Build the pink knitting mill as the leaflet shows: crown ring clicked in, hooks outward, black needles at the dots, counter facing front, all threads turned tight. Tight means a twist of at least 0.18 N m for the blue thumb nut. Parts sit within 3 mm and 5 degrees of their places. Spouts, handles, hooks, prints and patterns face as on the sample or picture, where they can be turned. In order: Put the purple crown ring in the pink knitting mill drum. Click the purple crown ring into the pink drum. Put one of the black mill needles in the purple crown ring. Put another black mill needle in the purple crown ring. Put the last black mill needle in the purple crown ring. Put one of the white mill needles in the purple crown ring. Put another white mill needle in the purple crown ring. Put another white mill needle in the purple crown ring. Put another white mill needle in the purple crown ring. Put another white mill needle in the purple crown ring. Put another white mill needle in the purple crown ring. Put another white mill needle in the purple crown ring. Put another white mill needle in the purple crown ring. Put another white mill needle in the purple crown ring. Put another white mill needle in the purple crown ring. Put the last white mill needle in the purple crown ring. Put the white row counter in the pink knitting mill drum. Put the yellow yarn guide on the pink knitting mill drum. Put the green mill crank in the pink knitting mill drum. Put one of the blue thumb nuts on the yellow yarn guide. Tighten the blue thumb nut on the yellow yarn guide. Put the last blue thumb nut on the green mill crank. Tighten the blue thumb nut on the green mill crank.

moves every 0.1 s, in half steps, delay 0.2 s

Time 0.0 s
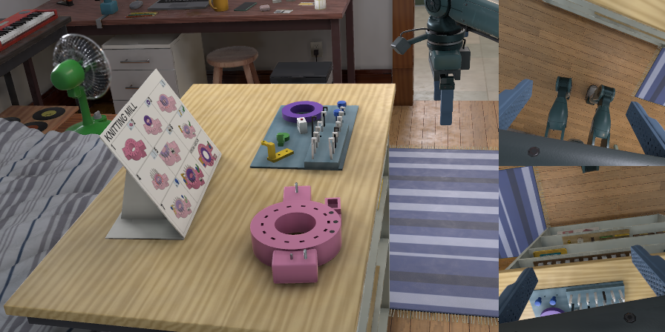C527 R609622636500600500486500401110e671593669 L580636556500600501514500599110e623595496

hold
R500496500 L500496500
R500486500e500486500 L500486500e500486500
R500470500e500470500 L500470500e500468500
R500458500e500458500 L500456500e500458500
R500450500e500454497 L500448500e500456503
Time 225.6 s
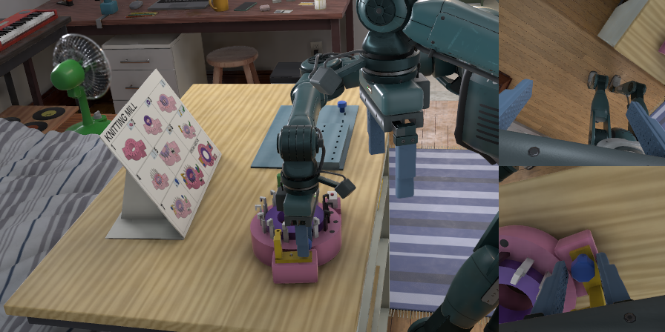C527 R508682515499600501490500401034e525626588 L534605443499600500489500599110e598579413

R500500500500388500500
R500500500500394500500
R500500500500434500500
hold
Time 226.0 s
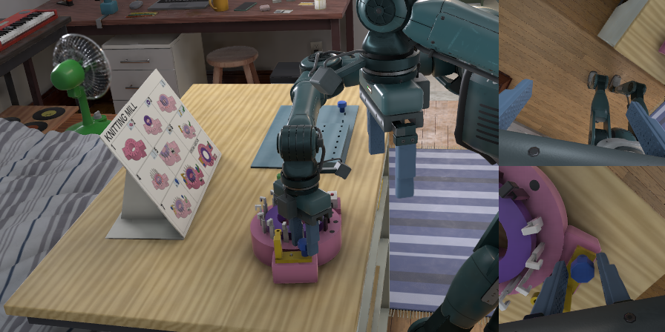C527 R508682515499600500567500426034e525625588 L534605443499600500489500599110e598579413

hold
R500500500500500500500
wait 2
R500500500500500500486
hold
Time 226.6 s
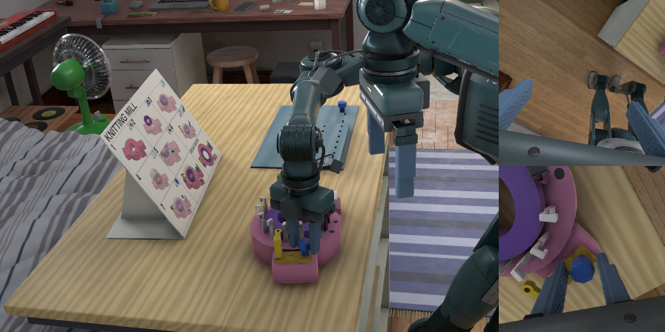C527 R508682515499600500580500439034e525625588 L534605443499600500489500599110e598579413

hold
hold
hold
R500500500500500500493
R500500500500500500504
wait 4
R500500500500546500500
R500500500500594500500
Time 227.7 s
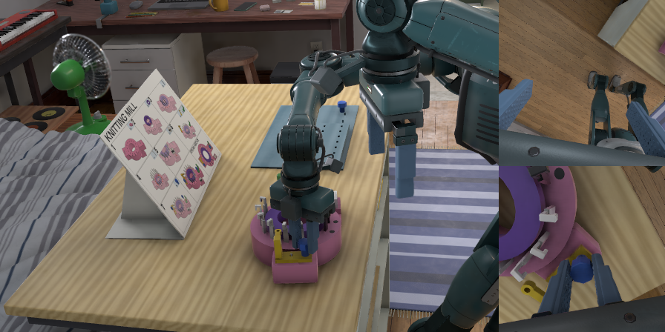C527 R508682515499600500580500440024e525625588 L534605443499600500489500599110e598579413

R500500500500612500500
R499500501500612500500
R499500501500612500500
R499500501500614500500
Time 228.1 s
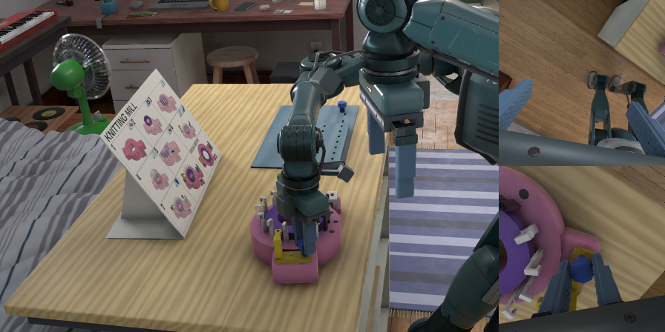C527 R508682515499600500536500407024e525625588 L534605443499600500489500599110e598579413

R499500501500614500500e501512501
R499500501500610500500
R499500501500610500500
R500500503500612500500
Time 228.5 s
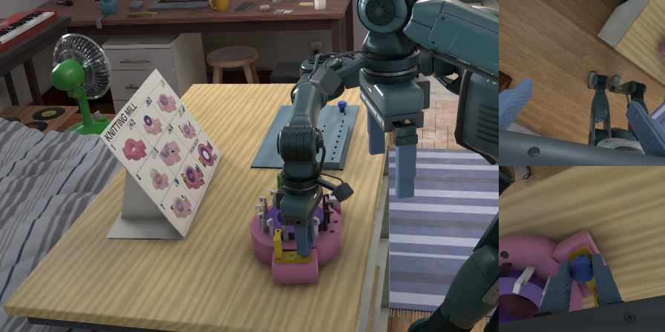C527 R508682515499600500446500416024e525627588 L534605443499600500489500599110e598579413

R500500503499612501500
R500500503499612501500
R500500503499612501500
R500500503500606500500
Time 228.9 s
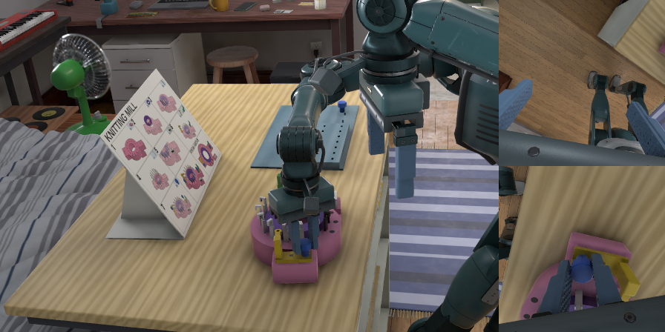C527 R508682515500600500401500483024e526629588 L534605443499600500489500599110e598579413

R502500504500582500500
R502500504500552500500
R502500504500540500500
R502500504500538500500
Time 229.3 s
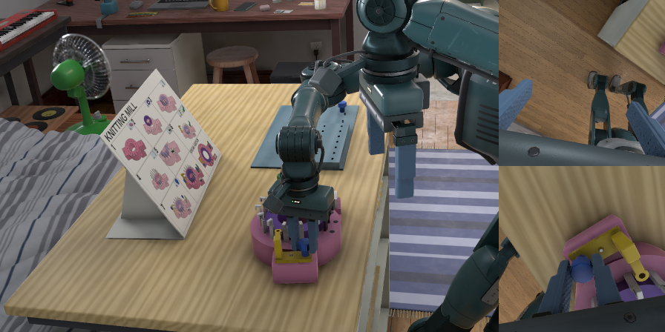C527 R508682515500600500413500549024e526630588 L534605443499600500489500599110e598579413

R502500504500536500500
R502500504500542500500
R502500504500568500500
R502500504500594500500
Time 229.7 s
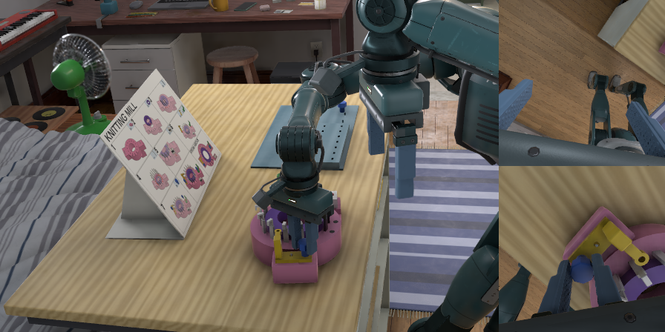C527 R507682515500600500430500571024e526630588 L534605443499600500489500599110e598579413

R503500503500608500500e503518500
R503500503500612500500
R503500503500614500500
R503500503500612500500
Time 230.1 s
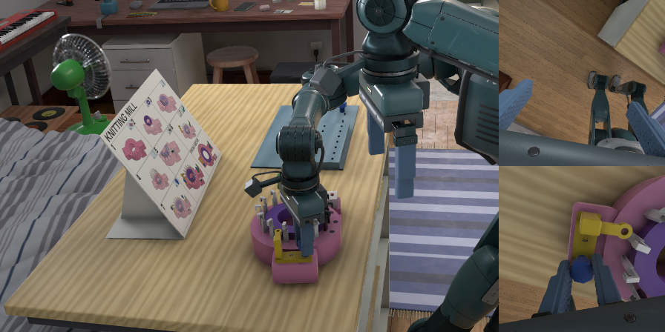C527 R507683515499600500482500598024e526632588 L534605443499600500489500599110e598579413

R501500501500610500500
R501500501500612500500
R501500501500612500500
R501500501500604500500
